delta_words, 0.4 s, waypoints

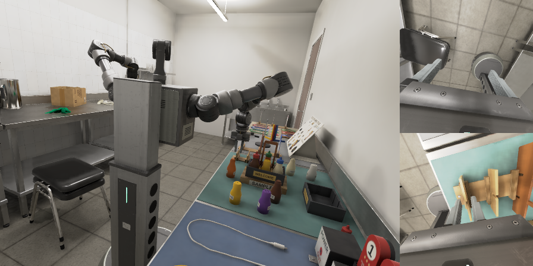R 283 406 1159, 0 100 0, 93 0 -36, 23. L -504 226 1524, 0 100 0, 93 0 -37, 110. Base. Camera 462, 3 27 96, 99 -10 0

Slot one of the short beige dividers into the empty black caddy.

R down 19 tipaway 0 L up 1 away 1 B500500500
